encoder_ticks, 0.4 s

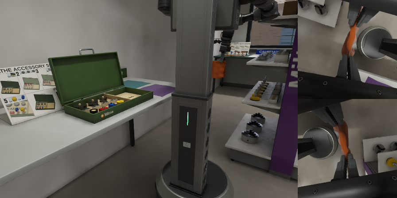R joints 81 13 -103 108 -70 -17 93, 430 -45 213, 5 15 -99, 100 -1 5, 6. L joints 80 13 -102 109 -70 -17 93, 428 45 213, 5 -15 -99, -100 1 -6, 4. Torso joints 945. Base. Camera -1160 -336 391, 82 49 -30, 51 -86 -2
2969,2195,878,3282,1254,1859,3107,6,2962,2200,886,3290,1247,1851,3102,4,945,0,0,2048

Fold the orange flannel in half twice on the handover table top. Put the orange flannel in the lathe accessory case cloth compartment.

2970,2192,879,3283,1252,1861,3111,7,2964,2202,887,3294,1246,1852,3102,1,945,0,0,2109
